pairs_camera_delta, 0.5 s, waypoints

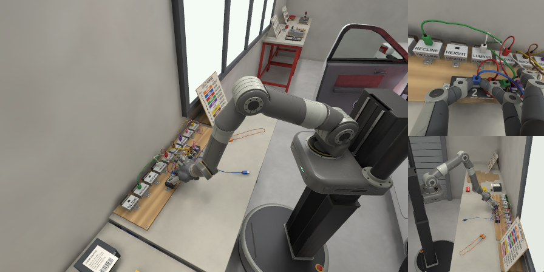R -161 205 1112, -63 22 75, 45 -68 58, 10, tips 0 -17 175, 30 96 176, 0 16 177, -30 95 176. Base. Camera 951, -1 -76 -65

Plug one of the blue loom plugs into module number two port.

position x=-2 y=+11 z=+12 rotation rx=-0.4 ry=+0.8 rz=-0.2 grip=-10 thumb thumb_x=+0 thumb_y=+21 thumb_z=-10 index index_x=+0 index_y=-1 index_z=+1 middle middle_x=+0 middle_y=-34 middle_z=-17 ring ring_x=+0 ring_y=+0 ring_z=+0 | base forward=+0 left=+0 turn_left=+0.0
